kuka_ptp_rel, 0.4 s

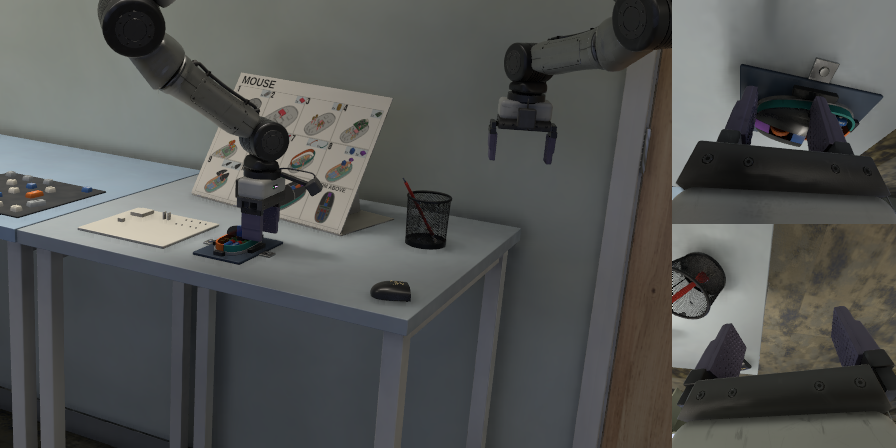R joints -57 7 2 133 5 -76 29, 54 -265 197, 0 0 -100, -43 -90 0, 94. L joints 17 40 -93 96 18 -56 -53, 173 204 36, 0 0 -100, -71 71 0, 53. Torso joints 701. Base. Camera -1479 734 542, 89 -37 -27, -36 -93 6

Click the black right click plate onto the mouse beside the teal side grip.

R: PTP_REL {A1 -0.02, A2 -0.03, A3 -0.04, A4 -0.08, A5 -0.03, A6 0.09, A7 0.00}
L: PTP_REL {A1 -0.04, A2 0.00, A3 -0.02, A4 -0.07, A5 -0.02, A6 0.06, A7 0.01}
L: GRIP(67.8)
